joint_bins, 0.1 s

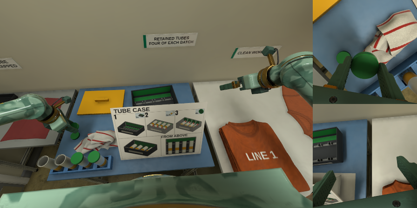R joints 7 59 -1 124 82 -91 46, 441 -361 333, 57 14 -81, 20 -98 -3, 110. L joints 66 68 -97 98 94 -62 0, 398 372 152, 10 -12 -99, -78 -63 0, 46. Torso joints 509. Base. Camera 95 -6 717, 58 -5 -81, -8 -100 0

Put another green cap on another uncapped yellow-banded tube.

128 128 128 128 128 128 128 255 129 141 129 142 132 124 113 84 128 128 128 128
